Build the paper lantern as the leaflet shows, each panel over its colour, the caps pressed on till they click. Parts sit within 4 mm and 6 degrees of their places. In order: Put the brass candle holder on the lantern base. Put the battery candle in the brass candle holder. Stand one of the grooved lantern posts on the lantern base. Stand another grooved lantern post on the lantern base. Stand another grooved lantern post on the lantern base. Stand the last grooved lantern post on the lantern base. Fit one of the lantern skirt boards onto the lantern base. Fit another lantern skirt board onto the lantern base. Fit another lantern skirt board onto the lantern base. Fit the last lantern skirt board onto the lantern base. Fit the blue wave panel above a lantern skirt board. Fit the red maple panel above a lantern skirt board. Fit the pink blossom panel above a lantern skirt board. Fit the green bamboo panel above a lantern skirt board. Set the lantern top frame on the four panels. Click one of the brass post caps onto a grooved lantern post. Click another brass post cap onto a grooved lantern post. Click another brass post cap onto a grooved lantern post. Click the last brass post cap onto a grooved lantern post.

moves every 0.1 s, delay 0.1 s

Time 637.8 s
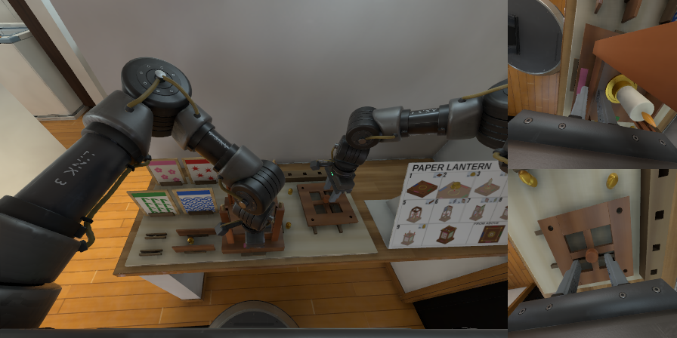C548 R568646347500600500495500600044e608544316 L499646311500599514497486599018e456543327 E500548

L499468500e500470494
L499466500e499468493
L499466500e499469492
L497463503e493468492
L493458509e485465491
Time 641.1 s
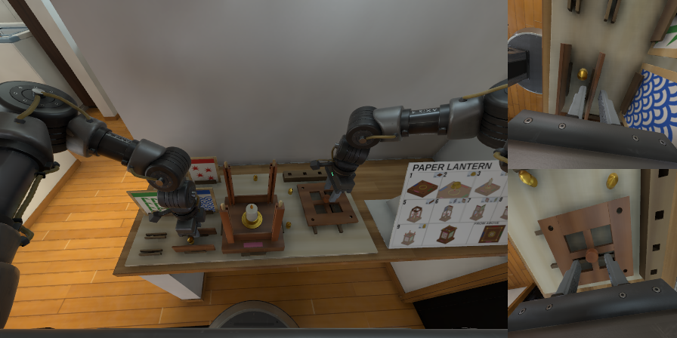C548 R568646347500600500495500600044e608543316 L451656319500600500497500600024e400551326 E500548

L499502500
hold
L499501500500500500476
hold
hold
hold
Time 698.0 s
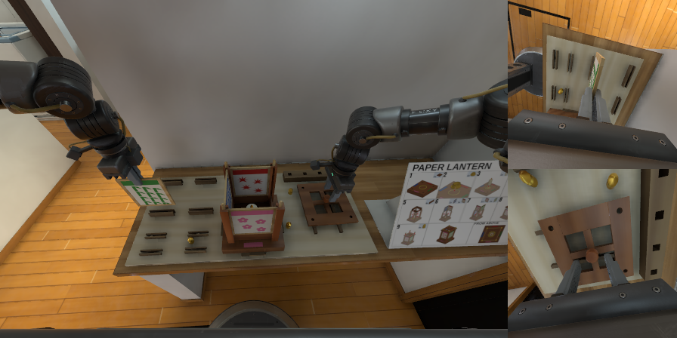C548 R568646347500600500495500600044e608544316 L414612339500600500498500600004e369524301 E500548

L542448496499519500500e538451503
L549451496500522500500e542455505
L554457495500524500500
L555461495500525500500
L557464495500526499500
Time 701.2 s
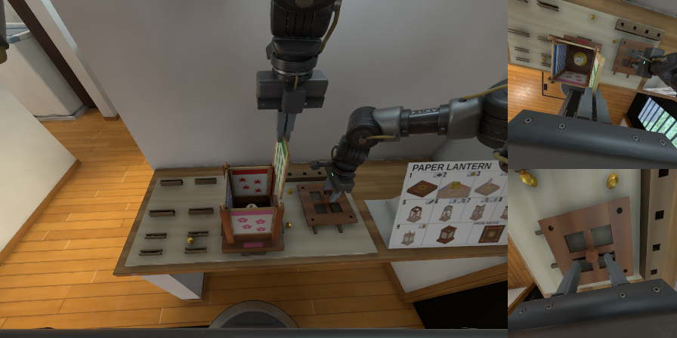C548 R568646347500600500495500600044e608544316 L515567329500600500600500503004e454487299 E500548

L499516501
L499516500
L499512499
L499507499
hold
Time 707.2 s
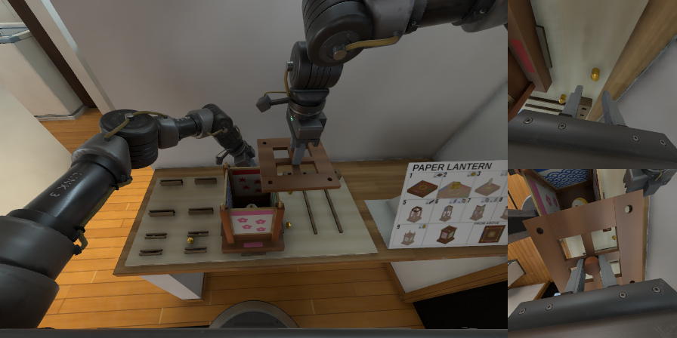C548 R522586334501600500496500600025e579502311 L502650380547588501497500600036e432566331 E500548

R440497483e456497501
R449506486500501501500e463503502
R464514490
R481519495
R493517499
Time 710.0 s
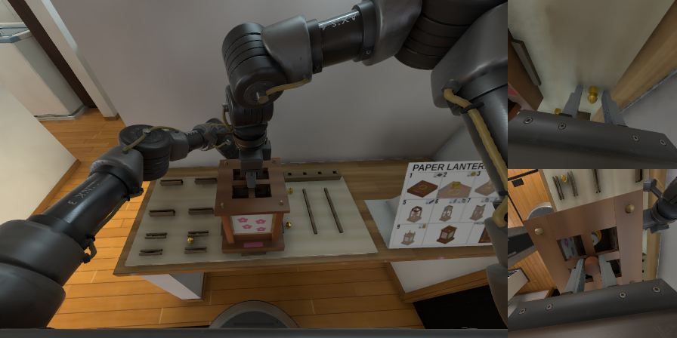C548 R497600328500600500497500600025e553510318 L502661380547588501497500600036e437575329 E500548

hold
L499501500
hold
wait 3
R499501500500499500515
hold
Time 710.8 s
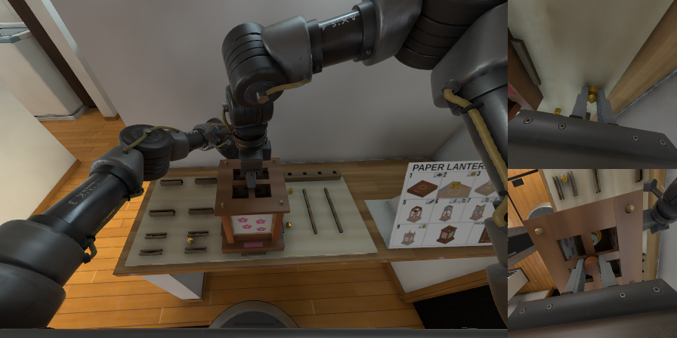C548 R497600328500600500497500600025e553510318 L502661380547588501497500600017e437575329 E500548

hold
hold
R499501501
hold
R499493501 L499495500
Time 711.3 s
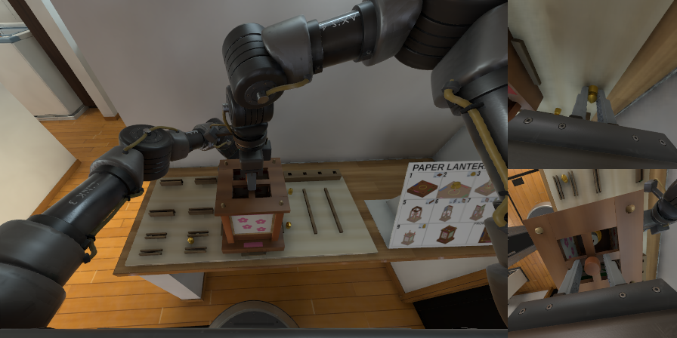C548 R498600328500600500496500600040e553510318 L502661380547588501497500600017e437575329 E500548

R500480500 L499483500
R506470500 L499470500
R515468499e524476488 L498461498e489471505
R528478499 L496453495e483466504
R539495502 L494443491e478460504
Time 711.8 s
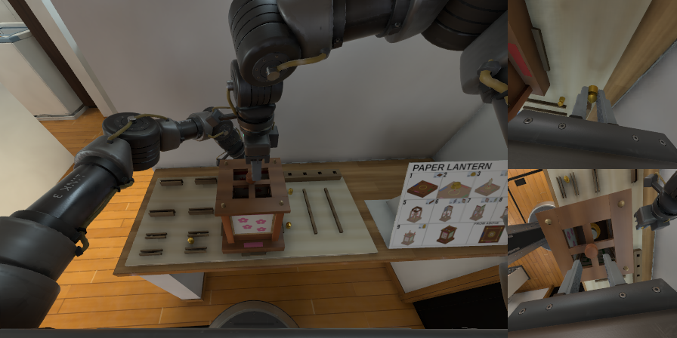C548 R502589328500600500496500600040e557504314 L502649379547588502497500600017e433568330 E500548

R546515507500501499496 L490438485e471460501
R548530514 L486436480e467459498
R544540520 L482439474e466462494
R538543527500500500500 L480440470e466462491
R531545532 L478442466e465464488
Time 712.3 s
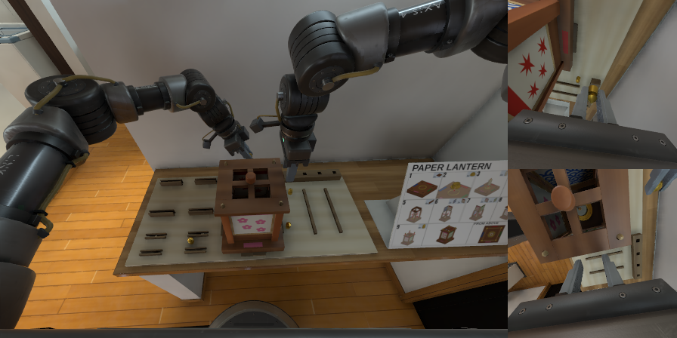C548 R524600333501600500497500600036e576508315 L496619370547588502496499600017e416549330 E500548

R525546537 L476444463e467467486
R518548539 L475449462e468469484
R513551540 L475454462e471472483
R508553538 L477465465e474479484
R504555534 L480482471e480489488
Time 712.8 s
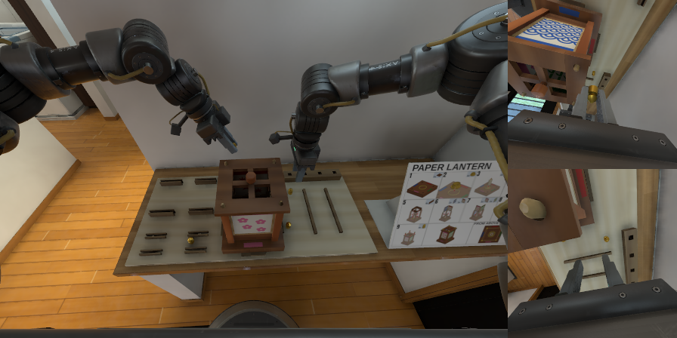C548 R535621349500600499497501600036e581525322 L486594354547588503497499600017e397533322 E500548

R501556527 L486499479
R499553519 L492514489
R498545510 L497518496
R498534504 L499513499
R498521501
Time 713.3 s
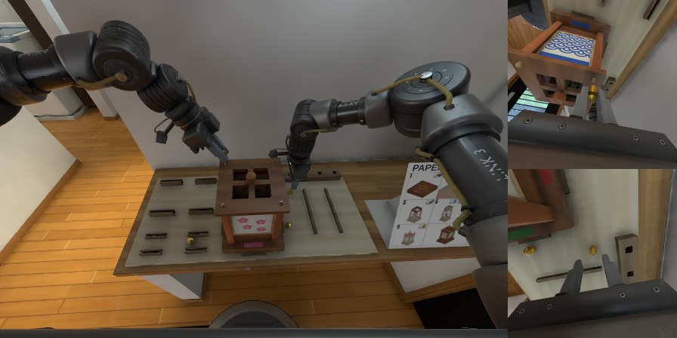C548 R537649361501600499497501600036e575545327 L480594345547588501497500600017e389533319 E500548

R498510500
R498504501
hold
R499501500 L499501501
hold
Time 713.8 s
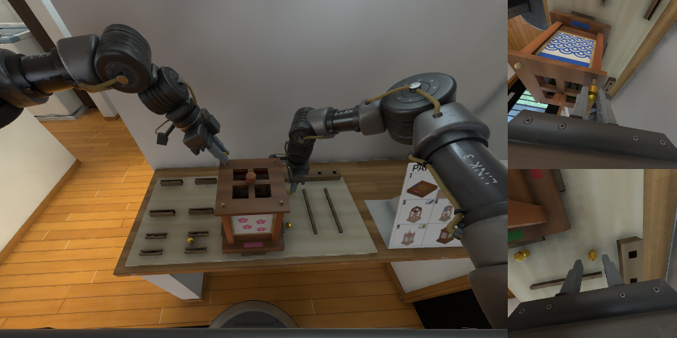C548 R537653361501600500497500600036e574549328 L480595345547588501497500600017e389534319 E500548

L499501500
hold
hold
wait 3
L499505500
L499510500
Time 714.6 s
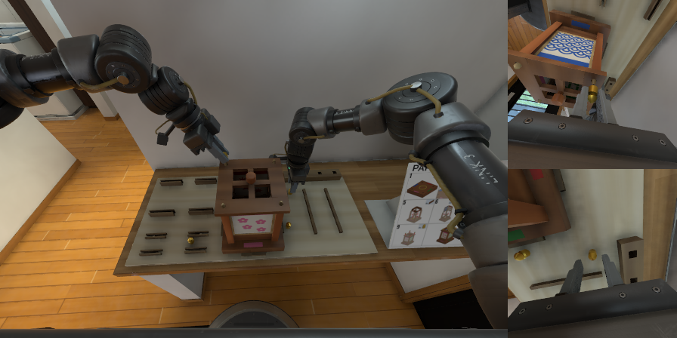C548 R537653361501600500497500600036e574549328 L480595345547588501497500600017e389534319 E500548

L499513500
L499512500
L499511500
L499510500
hold
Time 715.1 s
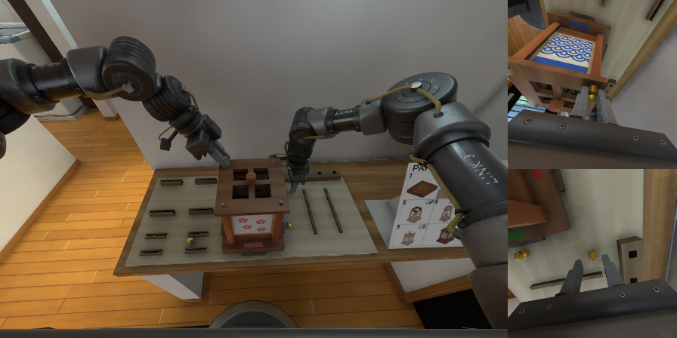C548 R537653361501600500497500600036e574549328 L480599345547588502497500600017e389537320 E500548

hold
L498506501
R499503501 L498502500
R499511501 L499499500
R500519501 L499497500
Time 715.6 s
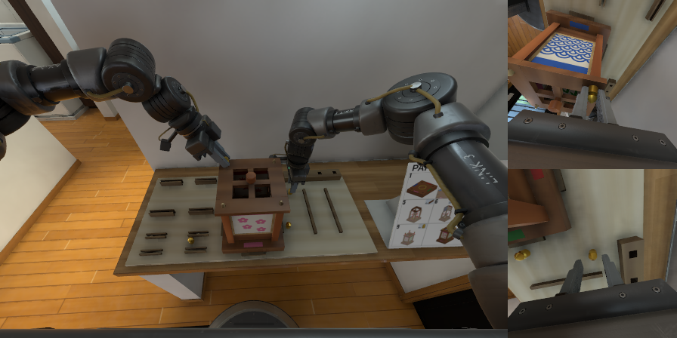C548 R537653361501600500497500600036e574549328 L480599345548588502497500600017e389538320 E500548

R500522500
R500518500 L499497500
R499513499
R499507500
hold
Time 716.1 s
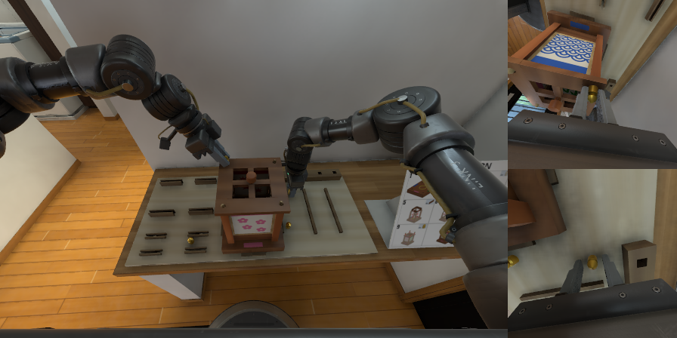C548 R537661361501600500497500600036e573556328 L480598345547588501497500600017e389537320 E500548

R500501500
R500501500500500500464
hold
hold
hold
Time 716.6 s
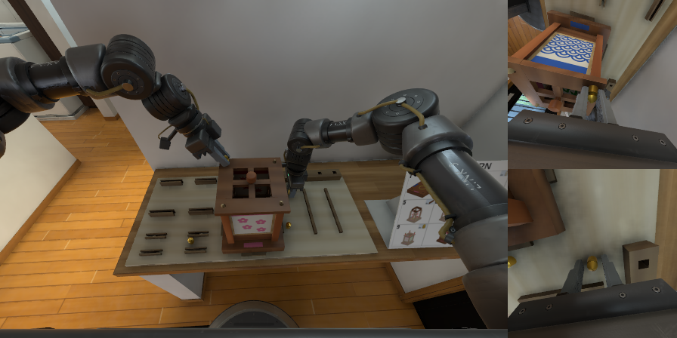C548 R537662361500600500497500600026e573556328 L480598345547588502497500600017e389537320 E500548

hold
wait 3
L498503500
L498505500500500500515
L499505500
hold
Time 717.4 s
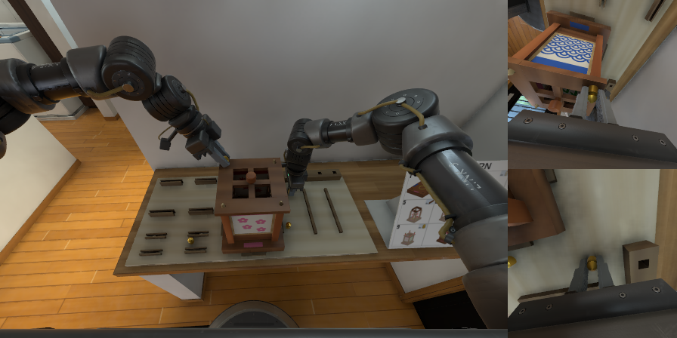C548 R537662361500600500497500600017e573556328 L480599345547588502497500600017e389537320 E500548

hold
R499499500e502496501 L498499500
R499489500 L498489500
R499478500 L498477499
R499471500 L498468498500502500500e506476497
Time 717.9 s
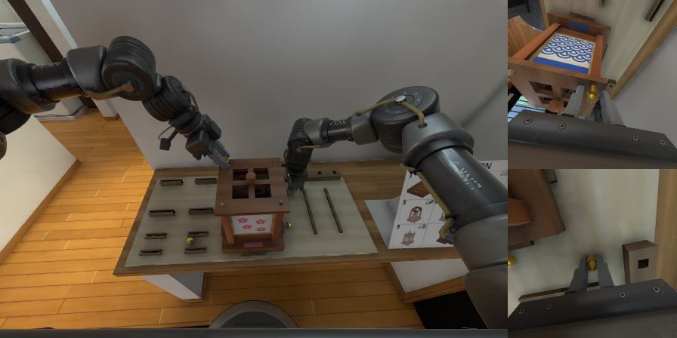C548 R537661361501600500497500600017e573555328 L480598345547588501497500600032e389536319 E500548

R499470499 L496469495500505501504e506474496
R499469500 L490480490500513504500
R499467500 L483497483500521506500
R496458499 L475518476501530509500
R494447497e508461492 L470534471503536511500
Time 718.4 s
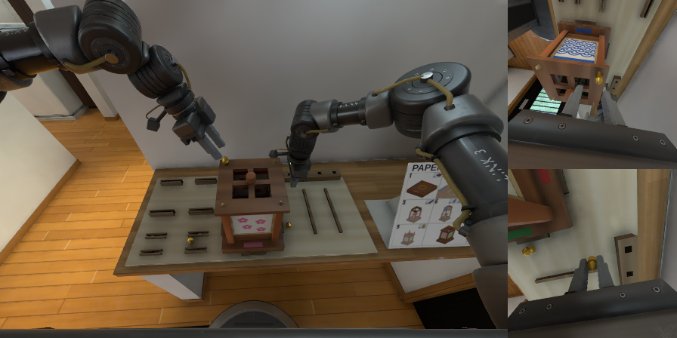C548 R537646361500600500497500600017e575544327 L477587341543590495513500599036e389527317 E500548

R490440494e504456490 L467546468505540512500
R486439490 L467550469506540511500
R481439488 L467552471507540510500
R478441486 L467552473509539509500
R474443483 L469554474510538507500e506516507
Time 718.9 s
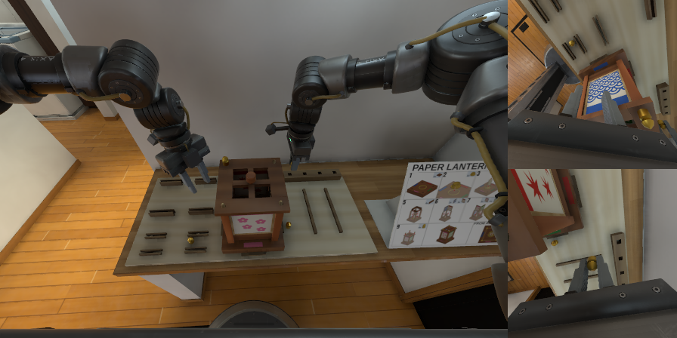C548 R533620358500600501497499600017e575524323 L463605328520597483566500575036e391530319 E500548

R471445481 L471555476510537505500e507514507
R471453481e486467485 L474555478509533504500e509517508
R473462482e485467483 L477556481509529503500e507527509
R477480485e488479488 L483555485507522502500e505537508
R482497489e494493496 L489549491505515500500
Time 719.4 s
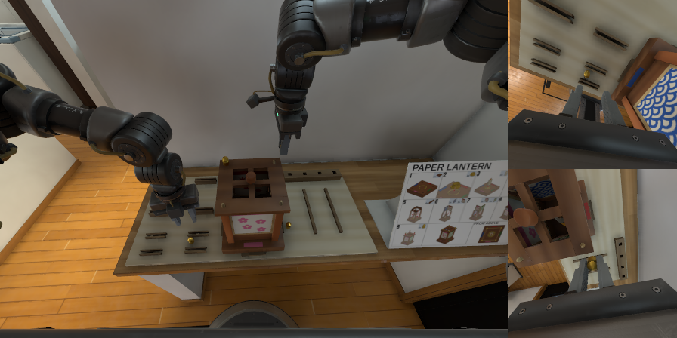C548 R519592349501600500497500600017e567506316 L448635316501600495598500517036e391540322 E500548

R489512494e500505503 L494538496503508500500e502535504
R495518498 L497527499e502527503
R499515500 L499516500500501500500
R499508500 L499508500
hold
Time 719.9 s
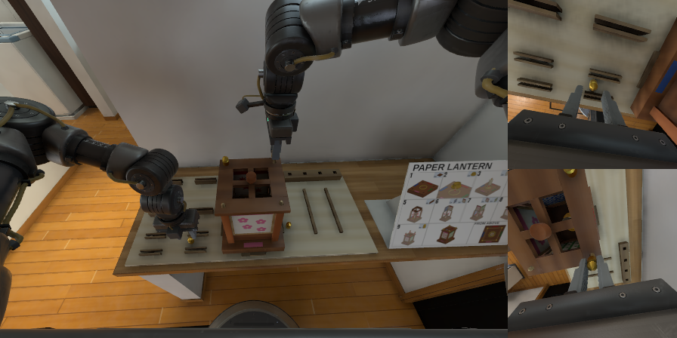C548 R514595346501600500497500600017e564506316 L445652313500600499600500503036e391555322 E500548

L499501500
hold
hold
hold
hold
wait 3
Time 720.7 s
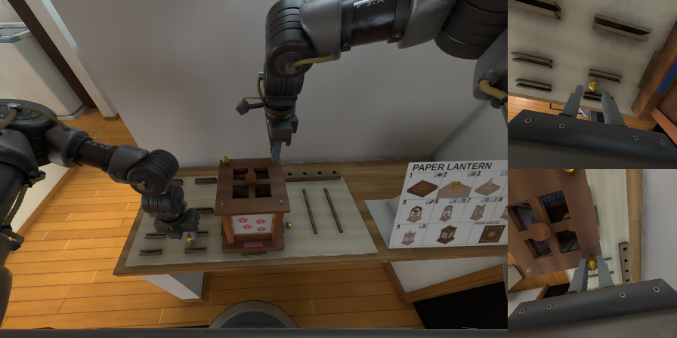C548 R514595346500600500497500600017e564507316 L445653313500600499600500503036e391556322 E500548

R499506501500501500500
R500510501
R500513501
R499512501
R499512500
R499510500
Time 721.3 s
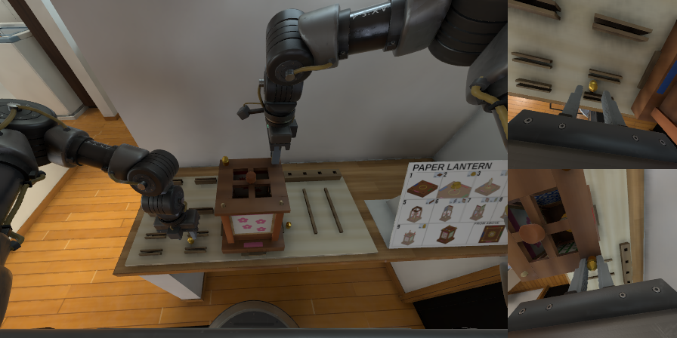C548 R514599346500600500498500600017e564510318 L445653313500600499600500503036e390556322 E500548

R499509500
hold
R499505501499500500500
R500502501 L499503501
R499499501 L500510501
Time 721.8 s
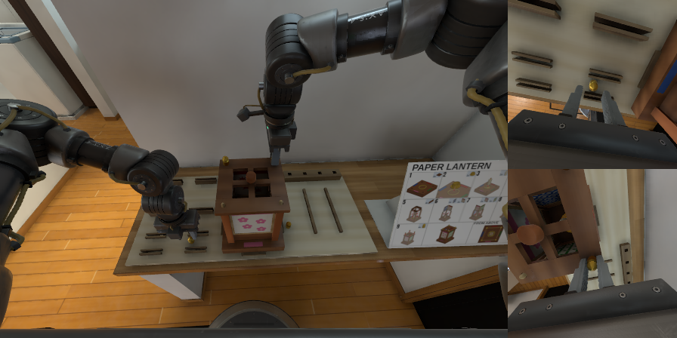C548 R514600346500600500498500600017e565510318 L445653313500600499600500503036e391556323 E500548

R499497500 L500519501
R499496500 L500522501
L499519500
L499513499
L499508499501500500500
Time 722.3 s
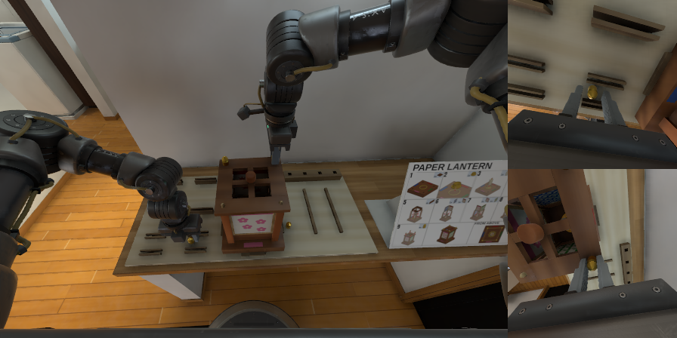C548 R514599346500600500498500600017e565510318 L445660313500600499600500503036e391562322 E500548

hold
hold
hold
L499501500500500500464
hold
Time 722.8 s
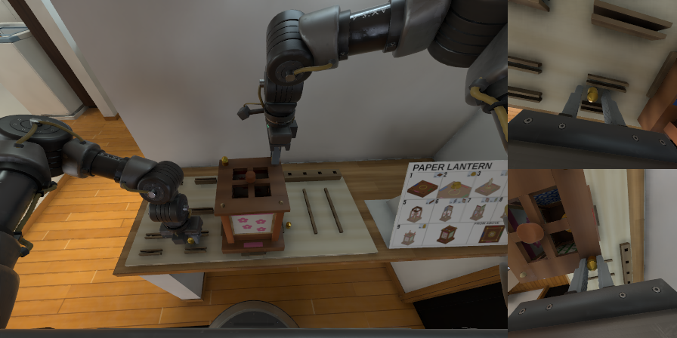C548 R514599346500600500498500600017e565510318 L445662313500600500600500503036e391564322 E500548

hold
hold
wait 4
R499502500
R499504500500500500515
R499504500
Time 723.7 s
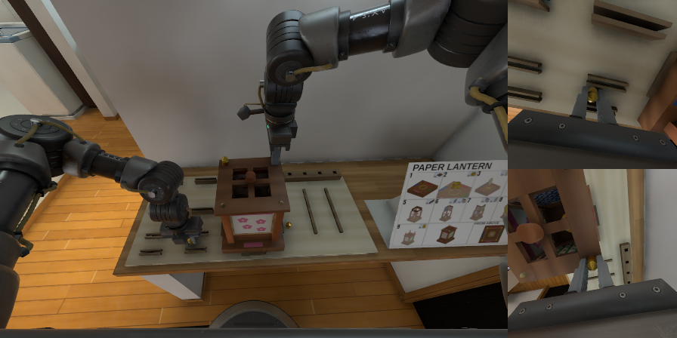C548 R514599346500600500498500600017e565510318 L445662313500600500600500503017e392564322 E500548

hold
hold
R499499500 L499499501
R499487500 L499490500
R501474500 L499480500
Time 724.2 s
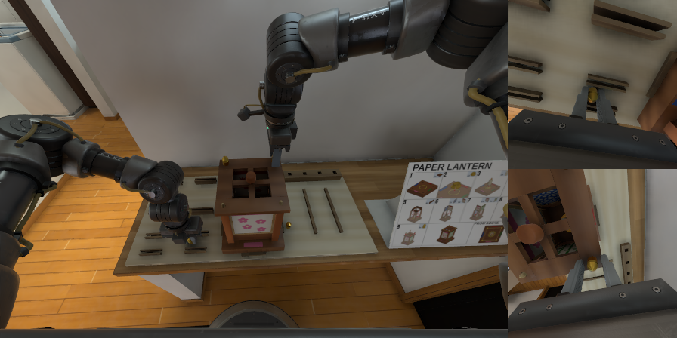C548 R515600346500600500498500600032e565510318 L445661313500600500600500503017e392564322 E500548

R505468499500500501500 L499473500
R511474497500500502500 L499471500
R517493494500500504500e535495494 L500468501e505469502
R522515492499500506495e544508499 L502464501e506464502
R524538488499500507500 L506454500e509457501
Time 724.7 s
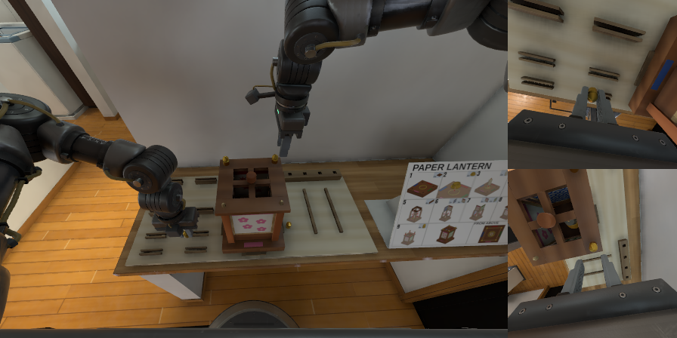C548 R520590344496600500497500600032e572504314 L445647313500600500600500503017e391553323 E500548

R523551484499500508500 L511446500e512451500
R518558478500500508500 L516442499e518447499
R514559475500500508500 L521442498e523447498
R508561473499500507500 L527444498e528449497
R504560474499500506500 L531447498e532451495
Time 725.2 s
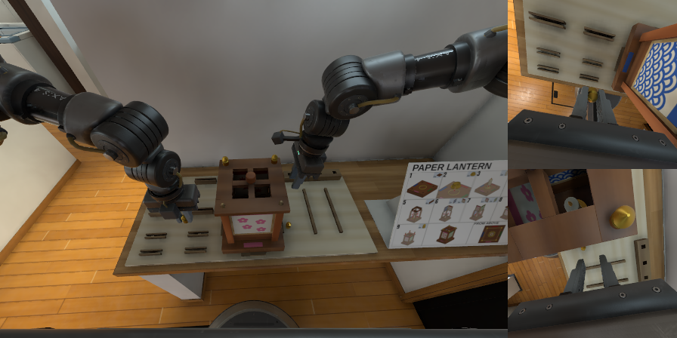C548 R529616334483599500497500600027e592520317 L453620312500600500600500503017e395530321 E500548

R501560477500500505500 L535449498
R500557481500500504500 L538452498
R499550488 L539457497
R499543495 L537464497
R499533499e503526501 L530478498
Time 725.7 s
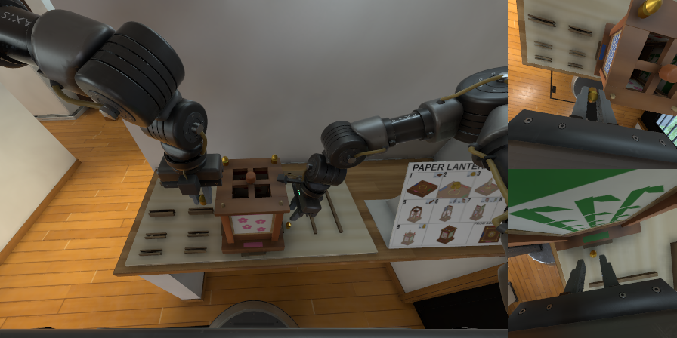C548 R530643325476597499497501600027e598544321 L471595311499600500600501503017e409509317 E500548

R499525500e503518500 L523492499e529491500
R499515500e503510499 L513506499e522500505
R499507500 L506513500e516504508
R499504500 L500515500
L499509501
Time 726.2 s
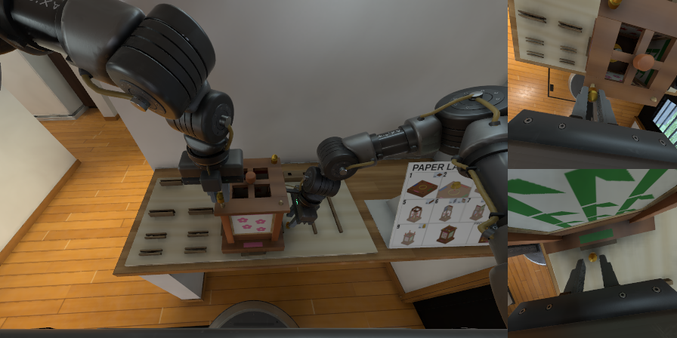C548 R530653325476597499497501600027e597552322 L480594310500600500600500503017e420505317 E500548

hold
hold
hold
hold
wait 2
L498505499
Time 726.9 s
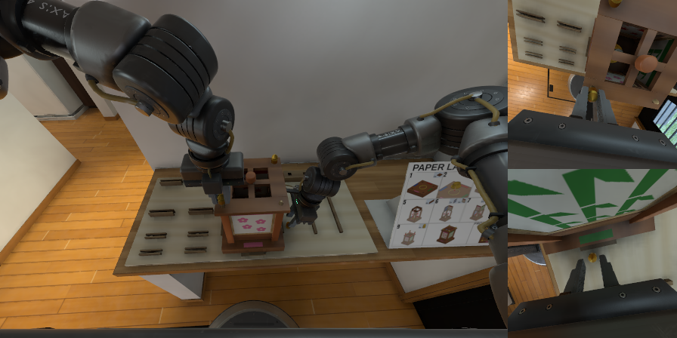C548 R530653325476597499497500600027e597552322 L480595310500600500600500503017e420507318 E500548

L499510499
L499513499500499499500
L499512500
L498511500
L498510500
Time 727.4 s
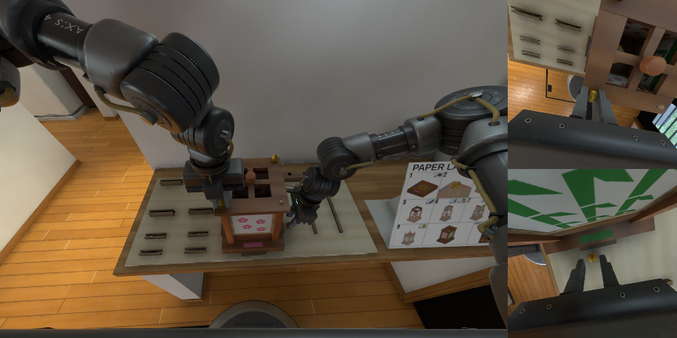C548 R530653325476597499497501600027e597552322 L480600310501600500600499504017e421510319 E500548

hold
hold
L498505501
R499502501 L498502500
R500510500 L498499500
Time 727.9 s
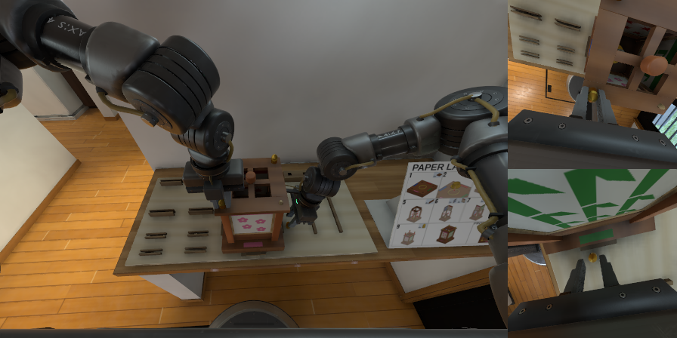C548 R530653325476597499497500600027e597552322 L480600310501600500600499504017e421510320 E500548

R501518499 L498496500
R501522499 L499496500
R500518500
R499513500
R498507500
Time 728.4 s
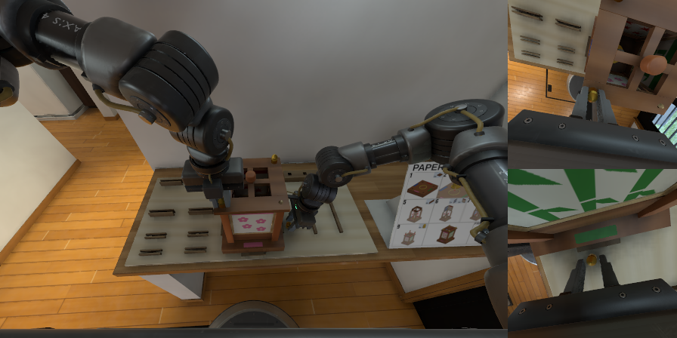C548 R530661325476597499497501600027e597558322 L480599310501600500600499504017e420510319 E500548

hold
R499501500
hold
R500500500500500500473
hold
R499500500
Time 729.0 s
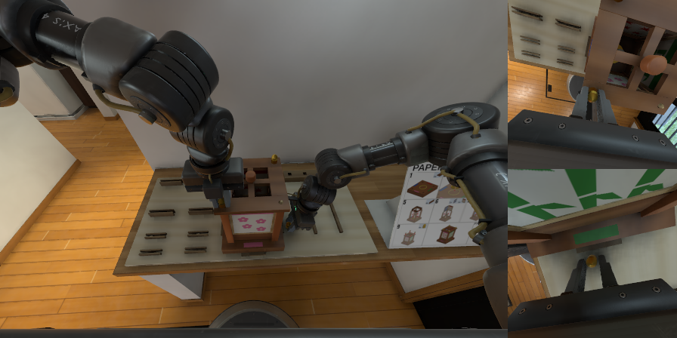C548 R530662325476597499497501600018e597560322 L480599310501600500600499504017e420510319 E500548

hold
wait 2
L499503500
L499505500500500500515
hold
hold
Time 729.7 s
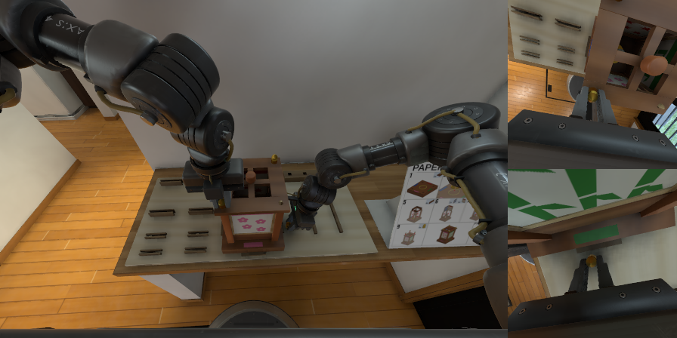C548 R530662325476597499497501600017e597560322 L480600310501600500600499504017e421510320 E500548

hold
R499499500 L498499500
R499490500 L498488500
R499479500 L498476500
R499472500e508476497 L496467501500497500500e502487492
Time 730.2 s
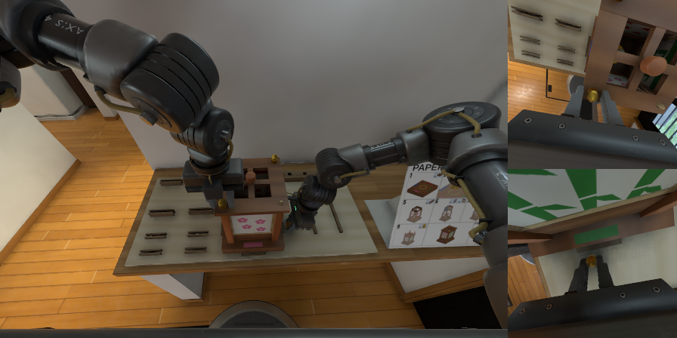C548 R530660325476597499497501600017e597559322 L480598310500600500600500504032e420509319 E500548

R499470499e507474497 L490466504500491500500e492476484
R499470499500500500500e508475496 L479477510500480500500e482479483
R499471500 L468490517500469500500e476482481
R499470500 L460505521499460500500e471498489
R499470501 L455514524500455500500e468508495
